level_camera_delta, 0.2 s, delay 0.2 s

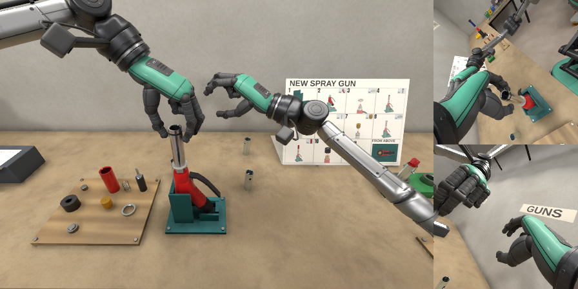R -3 197 445, -76 49 42, -43 -87 25, 45, tips 15 17 124, 23 77 125, 6 77 125, -10 40 66, -22 39 59. L -80 201 310, -1 100 0, -99 -1 11, 30, tips 15 -24 124, 23 -69 126, 7 -70 125, -10 -40 66, -22 -39 59. Base. Head 0 22. Camera 1208, 0 59 80, 100 0 0

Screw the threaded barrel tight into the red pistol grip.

R501500500500500500501t500500500i500500500m500500500r500500501l501500500 L499498499500459499491t500495500i500501500m500509500r500500500l500500499
